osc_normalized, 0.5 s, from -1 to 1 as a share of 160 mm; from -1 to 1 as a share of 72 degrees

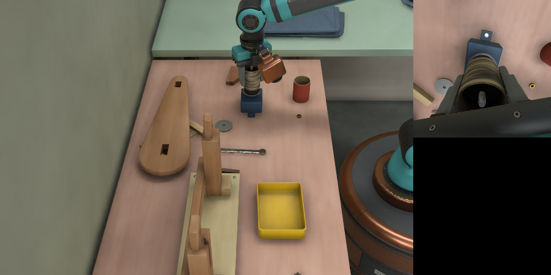R 599 -145 107, 0 0 -100, -98 -22 0, 52. Camera 834 1128 1050, -5 -74 -67, -99 12 -6

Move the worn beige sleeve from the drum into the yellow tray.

[0.000, 0.001, 0.143, 0.000, 0.000, 0.000, 0.11]
